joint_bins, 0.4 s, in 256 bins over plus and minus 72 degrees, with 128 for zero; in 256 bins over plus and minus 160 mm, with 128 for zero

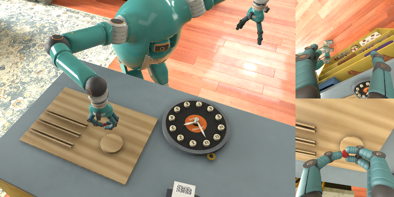R joints 124 102 -92 92 -75 91 141, 485 -478 102, 0 0 -100, 58 82 0, 5, tips 0 -13 129, 12 10 131, -12 8 131. L joints 137 112 -84 119 -65 105 39, 370 382 185, 0 1 -100, 100 -2 0, 126, tips 0 75 145, 12 -74 147, -12 -74 146. Torso joints 373. Base. Camera 1113 -623 986, -58 32 -75, 48 88 0

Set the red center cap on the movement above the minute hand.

128 105 135 132 129 127 144 0 128 128 128 128 128 128 128 128 128 128 128 128 128 128 128 128 255 128 128 128 128 128 128 128 128 128 128 128 128 128
